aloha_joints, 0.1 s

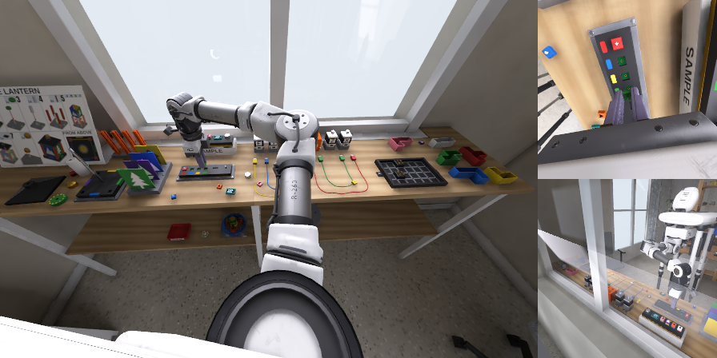R joints 5 103 -96 82 -75 86 -27, 713 344 55, -1 0 -100, 98 21 -1, 14. Torso joints 586. Base. Camera 248 12 526, 66 10 -74, 16 -99 0
[0.089, 1.799, -1.673, 1.428, -1.316, 1.505, -0.467, 0.13, 0.586, 0.000, 0.000, 0.000]

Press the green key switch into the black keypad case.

[0.087, 1.789, -1.682, 1.427, -1.327, 1.492, -0.466, 0.00, 0.586, 0.000, 0.000, 0.000]
